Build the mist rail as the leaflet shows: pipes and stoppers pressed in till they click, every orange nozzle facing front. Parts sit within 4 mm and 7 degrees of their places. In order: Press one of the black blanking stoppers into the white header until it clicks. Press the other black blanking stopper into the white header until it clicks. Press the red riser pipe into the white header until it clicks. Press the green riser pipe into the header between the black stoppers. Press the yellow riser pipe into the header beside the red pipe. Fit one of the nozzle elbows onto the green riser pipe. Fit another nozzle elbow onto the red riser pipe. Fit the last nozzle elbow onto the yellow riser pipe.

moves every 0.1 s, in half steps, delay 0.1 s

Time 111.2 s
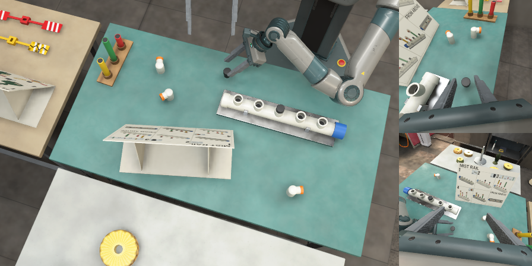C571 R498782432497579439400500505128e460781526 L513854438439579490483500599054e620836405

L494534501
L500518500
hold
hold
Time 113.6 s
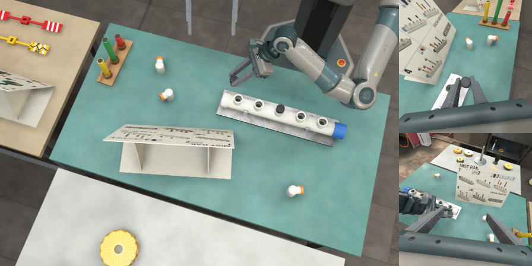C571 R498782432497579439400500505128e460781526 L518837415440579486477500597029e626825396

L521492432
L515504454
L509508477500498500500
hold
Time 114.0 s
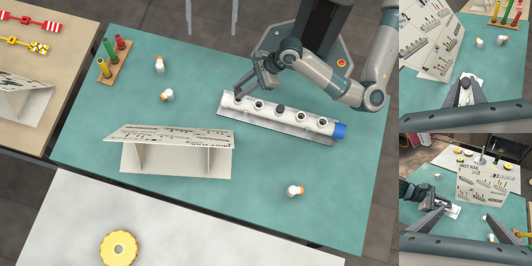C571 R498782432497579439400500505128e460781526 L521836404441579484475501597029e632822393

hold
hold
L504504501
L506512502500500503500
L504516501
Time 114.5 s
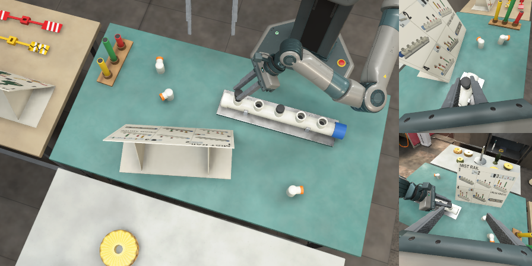C571 R498782432497579439400500505128e460781526 L521836403441579484475501597029e633823393

L504518501
L502514501
L502516501
L502518501
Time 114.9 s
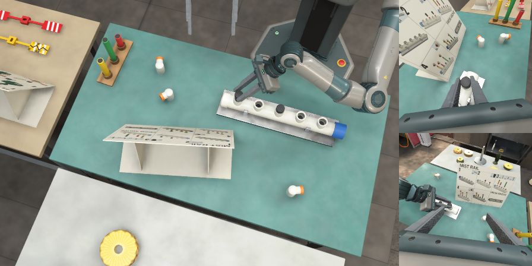C571 R498782432497579439400500505128e460781526 L521840403440578484475500597029e635825393

L504524501
L503528502
L503532502
L502528501
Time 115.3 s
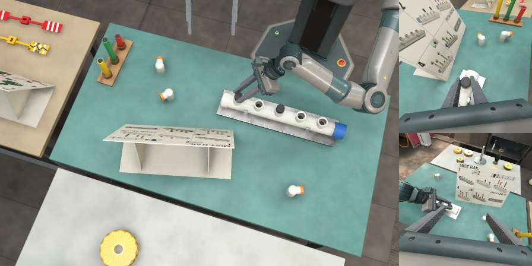C571 R498782432497579439400500505128e460781526 L521844403440578484475500597029e636828394

L502532501
L503534500
L503530502
L503520502
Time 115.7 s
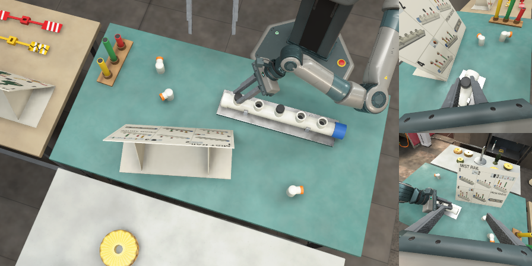C571 R499782432497579438400500505128e460781526 L521845403438577483475501597029e637830394

L503510502
L503502502
L503496502
hold
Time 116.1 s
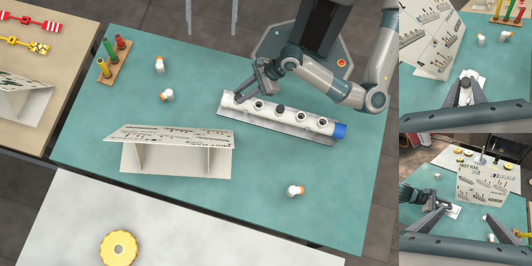C571 R498783432497579439400500505128e460782526 L521845403438577484475500597029e637829394

hold
hold
hold
L503498502501500498524
hold
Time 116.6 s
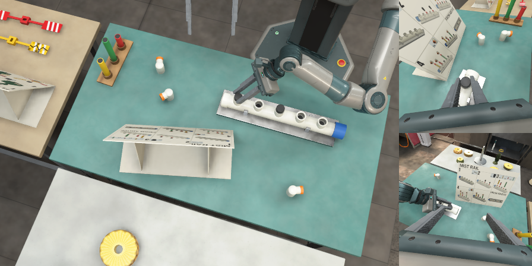C571 R498782432497579439400500505128e460781526 L521845403439578484475500597029e636829394

hold
L503500500
hold
hold
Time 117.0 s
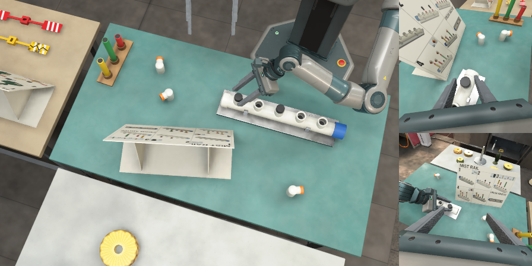C571 R498782432497579439400500505128e460781526 L521845403440578484475500597053e636828394

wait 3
R486510510 L507482500
R464522519500502500494 L517468500
R435542533500508500500 L545454492500498500500
R414554545503514500491 L574450486500496500500
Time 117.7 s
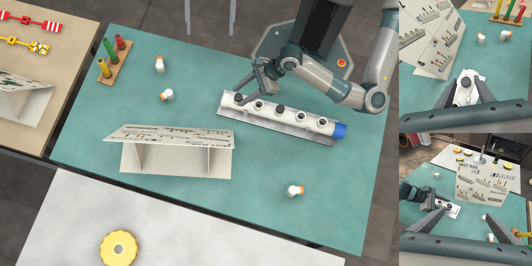C571 R496784433497579439400500505122e460783529 L522843403440578484475500597053e636827393

R401564550504522501500 L601450471500490500500
R395568551506530499490 L615454462501486498503
R393570551504534501500 L621460454501484498500
R391570553504536501490 L622466449501482496500
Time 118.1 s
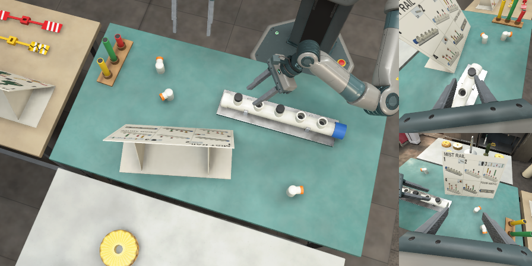C571 R479795441491580441401500516103e458789544 L537834399441578481470500595055e647824389

R390568555504536501500 L623468447500480497500
R392568556502536501490 L621470446501480498500
R393568554500536503500 L623472447501480498500
R393568554499536504491e511508571 L623472445501480498500
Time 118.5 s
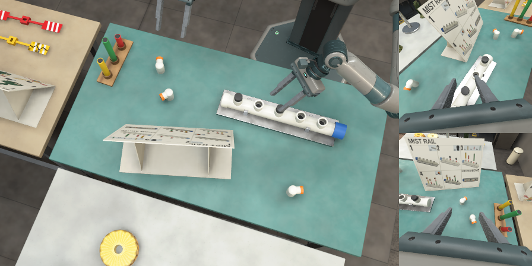C571 R460807450479581446407500537083e458793559 L558829390444579475460500591056e664820386

R391566553498536503500 L623472445500480497503e601486503
R390566555498538503490 L621474444500480500500e605484508
R391566553495536504500 L621478444500480500500e606486514
R391566553497536505492 L621476444500480500500
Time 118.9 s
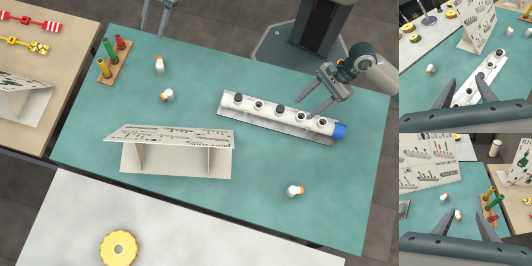C571 R440820459466581451417500556064e460795572 L579824380448579469449500586059e683818386

R391566553494534505500 L622476442500480500500
R394564552494530505497 L621478444497482500500
R404560549494524505500 L610480448497486500500
R416554543497516505500 L597482456498490499500
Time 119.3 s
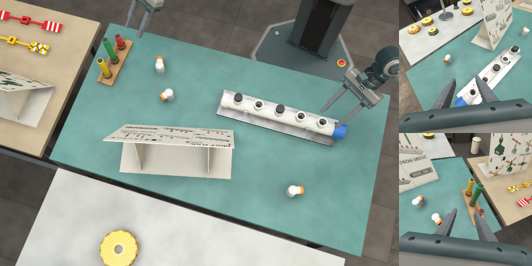C571 R421832468455578457431500572053e463796580 L600820370451579463439500579059e703814390

R434542534498510503500 L576488466500494500500
R454530524 L553490474
R475514514 L530494485
hold
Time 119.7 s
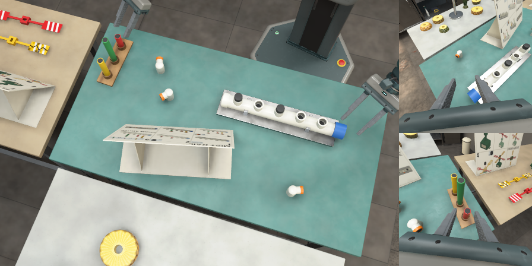C571 R408840474451577459436500577053e464796584 L614818363453578460436500576059e717811395

hold
R502498501
hold
R500500500500500500497
R495512494500500500497
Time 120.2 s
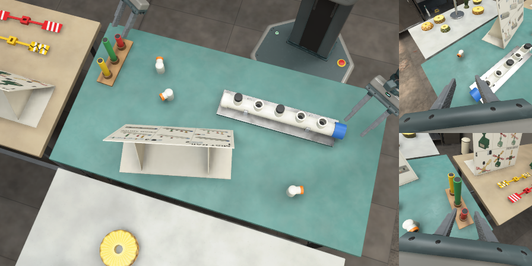C571 R407841475450576459436500577053e464796584 L615818362453578460435500576059e718811396

R486528485
R481550479
R479562478500500500497
R484558484
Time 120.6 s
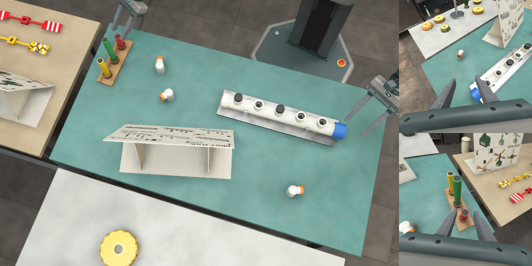C571 R404845473451577459436500577050e463798582 L615818362453578460435500576059e718811396

R491544491
R498524499 L503498502
hold
hold
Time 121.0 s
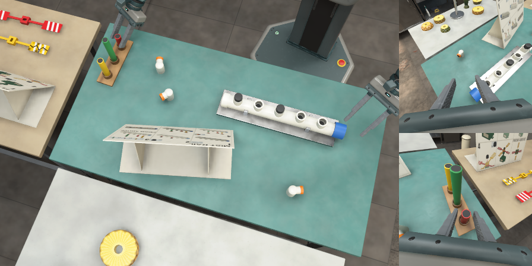C571 R402855471451577459436500577047e463801579 L615818362453578460435500576059e718811396

R503498502500500500460
R502498501500500500460
R502498501500500500462
hold
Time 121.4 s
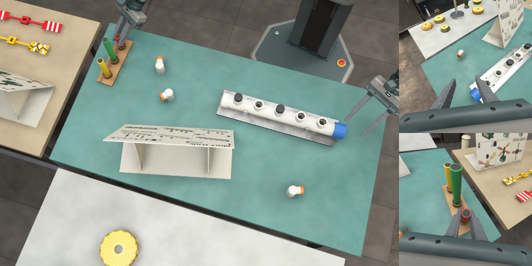C571 R402855471451577459436500577023e463801579 L615818362453578460435500576059e718811396

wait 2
R502474501
R502450501
R504422501e496480495
R510408497e496480492
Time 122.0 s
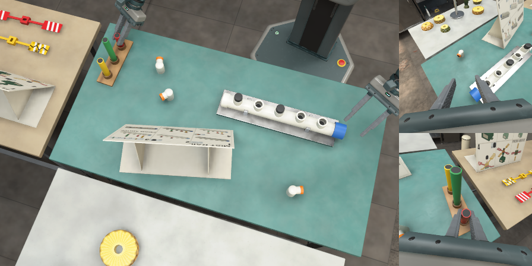C571 R402852471451577459436500577023e463801579 L615818362453579460435500576059e718811396

R533408484500498500500e493480483
R561416470501496498500e491490474
R591432454503494500500
R607444449504490498500
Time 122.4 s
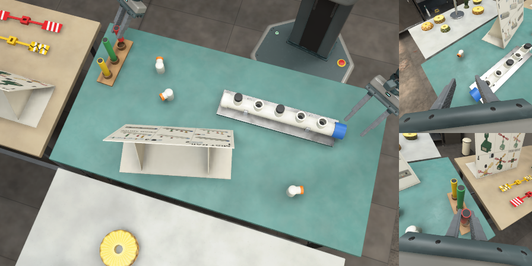C571 R407837469451577459436500576023e462797578 L615818363453578460435500576059e718811396

R617456443504486498500
R620466441505482496500
R622472439505480496500
R623478440505478496500
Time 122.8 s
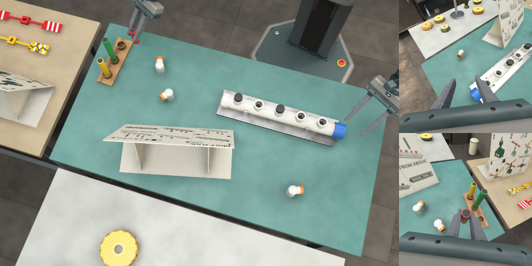C571 R426829459455578457430499572023e460798570 L615818362453578460435500576059e718811396

R624480439503476495500
R626484440503474495500
R624486439503474495500
R624486439502474497500
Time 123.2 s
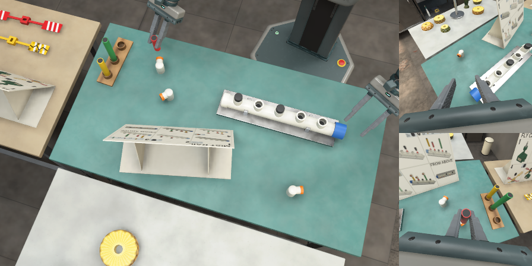C571 R447825448463580454421499561023e459799558 L615818362453579460435500576059e718811396

R624488439502474497500e501502412
R624490439501476498500e502502414
R626492440501474498500
R625496441501474498500
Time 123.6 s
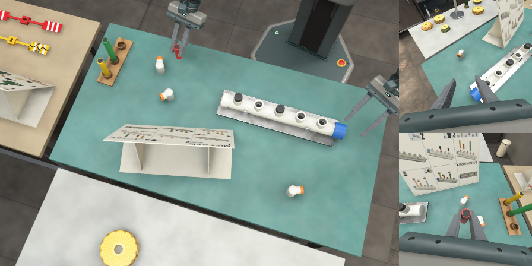C571 R469823437471582450413499548023e458800544 L615818362453579460435500576059e718811396

R623494440500474497500
R624494439500476497500
R626496440500474497500
R626498440498474499500
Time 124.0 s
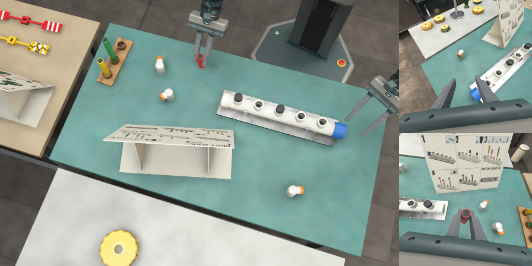C571 R490823426480582447406500535023e461801527 L615818362453579460435500576059e718810396

R625498441498474499500
R623498440497474498500e537504403
R623500440496476499500e541502404
R623502440496476499500
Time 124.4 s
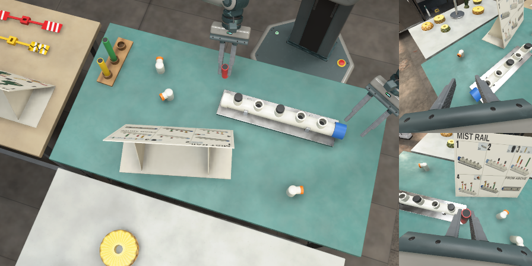C571 R512823415489582444402500520023e466803509 L616818362453578460435500576059e718810396

R625502441496474499500
R625504441494474498500
R625506441493474500500
R623508440493476500500
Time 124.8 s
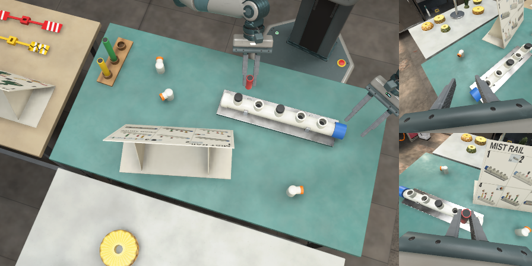C571 R534823404498581441400501505023e475803493 L616818362453578460435500576059e718811396

R622508442493478500500
R622510442493480500500
R621516444493484500500
R617518443494486501500
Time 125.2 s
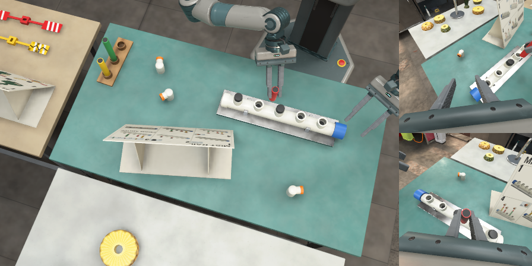C571 R556825394506579439400501491023e486806478 L616818362453578460435500576059e718811396

R607524449496490499500
R592526457
R568530470497496500500
R543526481497498500500
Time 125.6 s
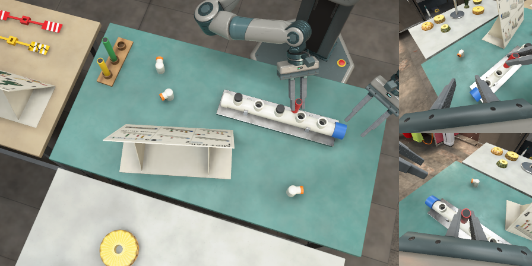C571 R575830384510577437401500484023e500808466 L616818362453578460435500576059e718811396

R519518494
hold
R500500503
hold
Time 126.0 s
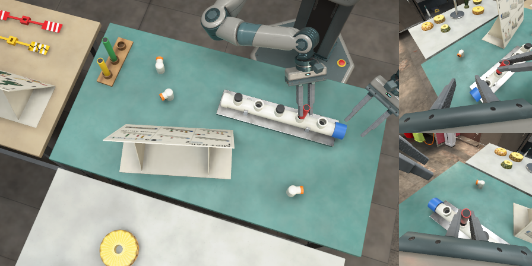C571 R580834381510577437401500483023e504811463 L616818362453578460435500576059e718811396

hold
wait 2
R497496505
hold
hold
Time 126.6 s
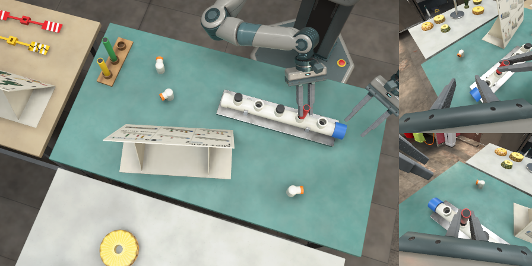C571 R580834381510577437401500483023e504811463 L616818362453578460435500576059e718811396

hold
hold
R500498507
R499498512
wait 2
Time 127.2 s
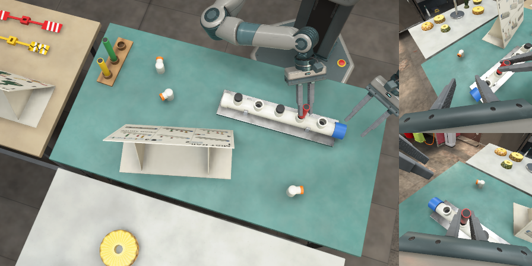C571 R580834382511577437401500483023e504811464 L616818362453578460435500576059e718811396

hold
hold
R500504503498500499500
R500510503
R499516504e497508505
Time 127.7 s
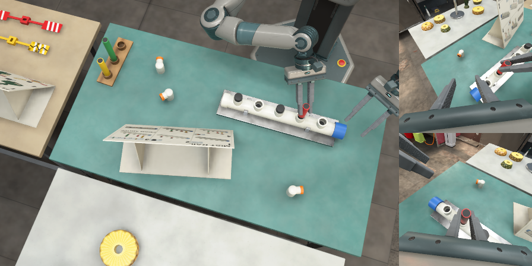C571 R580834382511576436401500483023e503811464 L616818362453578460435500576059e718811396

R499516504
R499516504
R500516503
R499520502
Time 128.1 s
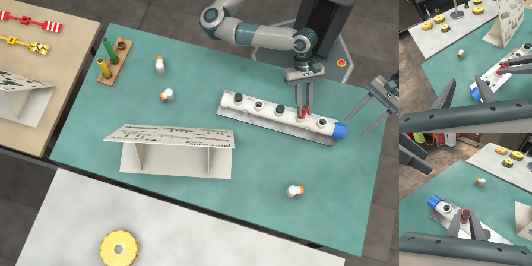C571 R580837383511576436401500483023e503812465 L616818362453578460435500576059e718811396

R499524502
R498530503
R499534504
R500536503
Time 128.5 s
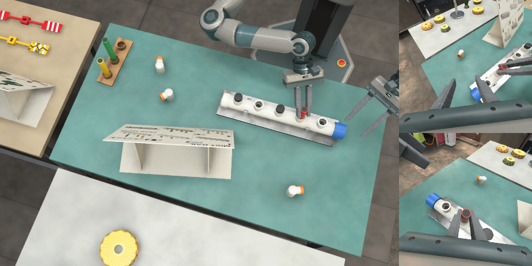C571 R580842382511576436401500483023e503815466 L616818362453578460435500576059e718811396

R500542503
R500544503
R499542502
R499528502
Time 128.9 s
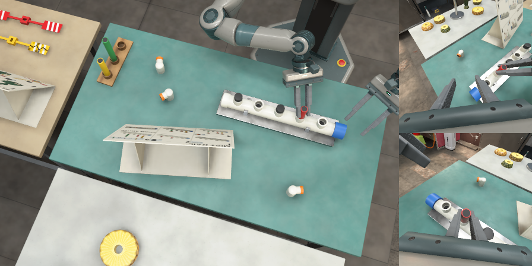C571 R580842383511574434401500484023e502817467 L616817363453578460435500576059e718811396

R499512504
R499502504
R499496504
hold
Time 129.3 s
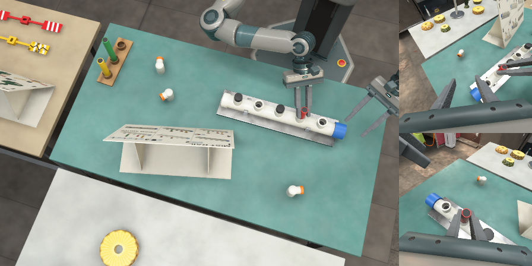C571 R580842382511575435401500484023e503817466 L616818362453579460435500576059e718811396

R499494504
hold
hold
R499498504503500500524
R499500504
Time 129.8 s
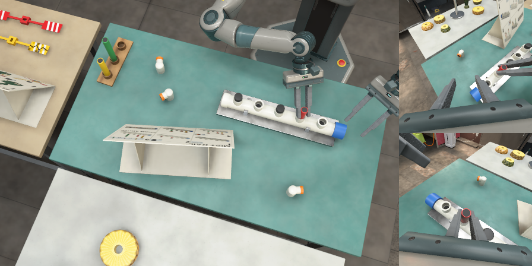C571 R580842382511575435401500484023e503817466 L616818362453578460435500576059e718811396

hold
hold
hold
hold
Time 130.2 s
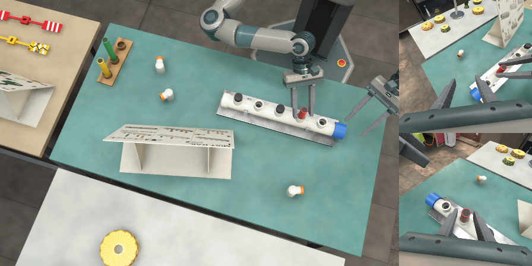C571 R580842383511576436401500484047e503816466 L616818362453578460435500576059e718811396

hold
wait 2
R499480502
R499460504
R498448516
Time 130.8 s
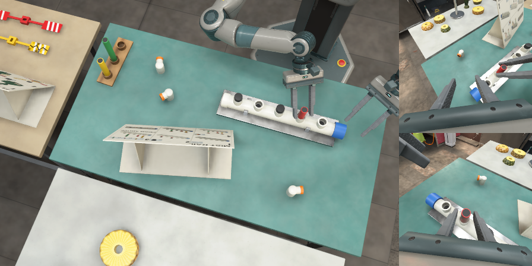C571 R580841382511576436401500484047e503816466 L616818362453578460435500576059e718811396

R493448534
R474450560500502500500
R453450580502504501500
R431452591503508500500
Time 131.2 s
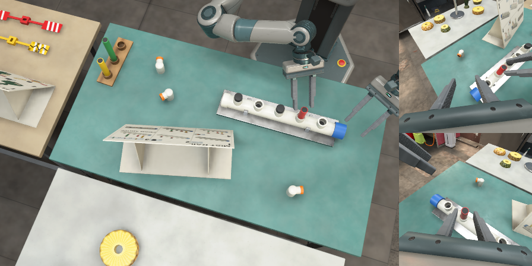C571 R578832389511576436401500484047e501811466 L616818362453578460435500576059e718811396

R412456590503510500500
R398462585504514501500e425472567
R392468580504516501500e425472574
R388472575507520500500
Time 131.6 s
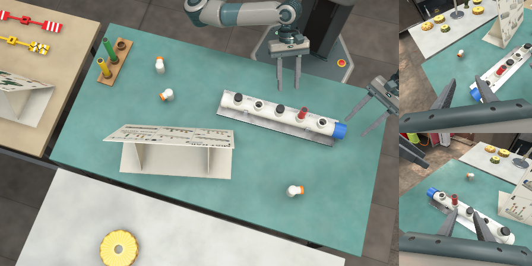C571 R563825404507577436400500490047e489807475 L616818362453578460436500576059e718811396

R383476572507522500500
R380478569506522499500
R378480568504524501500
R376480564504524501500
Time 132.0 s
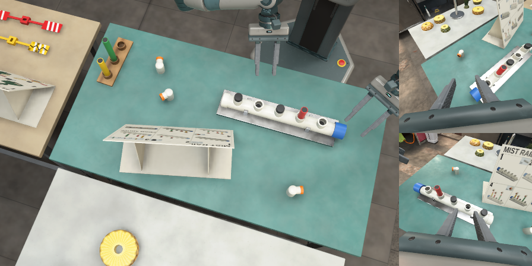C571 R543820416499579438400501503047e477803490 L616818362453578460435500576059e718811396

R378482561504524501503
R375484559503522502500
R376486557502522501500
R375486556502522501500e460486612
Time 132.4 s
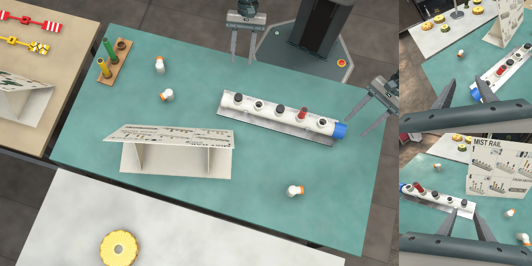C571 R521818426490580441401500517050e467801507 L616818362453578460436500576059e718811396

R375486556502524501500
R373488555500524503500
R373488552500524503500
R372490549499524502500
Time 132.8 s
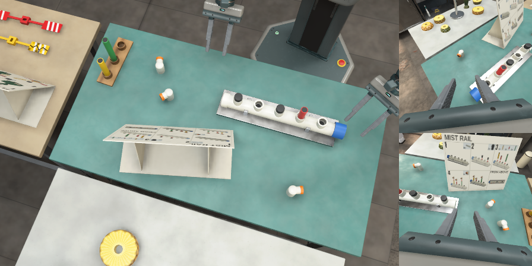C571 R499816435482580443405500530050e460799527 L616818362453578460435500576059e718811396

R372492549499522502500
R372492549498522503500
R370492548498522503500
R372494546498524503500
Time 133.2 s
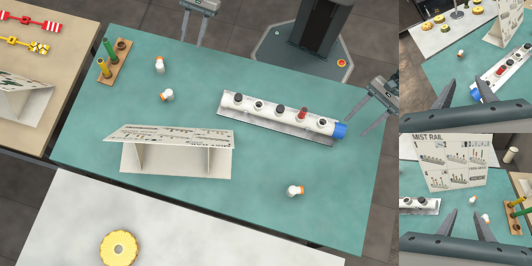C571 R477814443474580446410499543050e458798545 L615818362453578460436500576059e718811396

R371494543496524502503e503488576
R371496543495524504500
R369498542495522504500
R369498540495522504500
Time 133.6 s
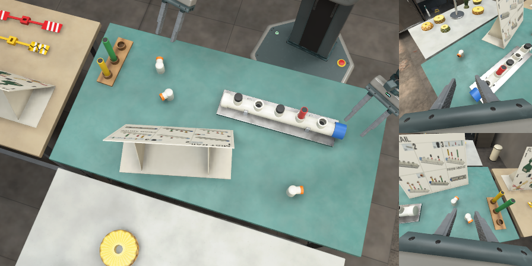C571 R454814451465578448417499555053e458796559 L615818362453578460435500576059e718811396

R369498537495522504500
R370502535495520504500
R371504533495518504500
R372508529495516504500
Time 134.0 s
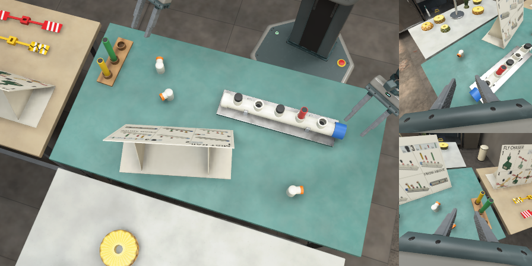C571 R431814457458576451424500565053e460796568 L615818362453578460435500576059e718811396

R373512523497512505500
R383518513498510503500
R397522503498506503500
R427524492
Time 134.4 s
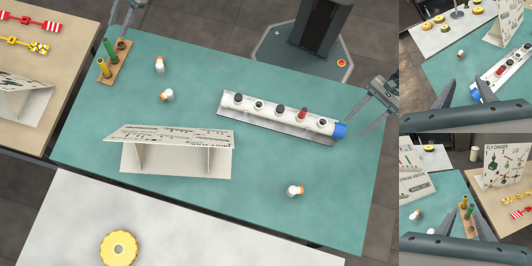C571 R409817461454575453429500570053e460796570 L615818362453578460435500576059e718811396

R455522488
R481514489
hold
hold
